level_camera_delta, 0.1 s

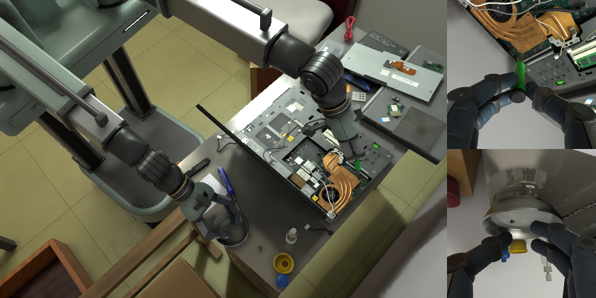R -60 792 220, 61 71 -36, 50 1 87, 20, tips 0 -19 146, 12 18 147, -12 18 147. L 238 695 362, 42 88 -20, 2 22 98, 7, tips 0 11 145, 12 -11 146, -12 -13 146. Camera 828, -8 87 48, 100 10 0

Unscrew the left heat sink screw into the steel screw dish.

R500500500t500500500i500500500m500500500 L503501501519573484493t500485493i500510497m500513495
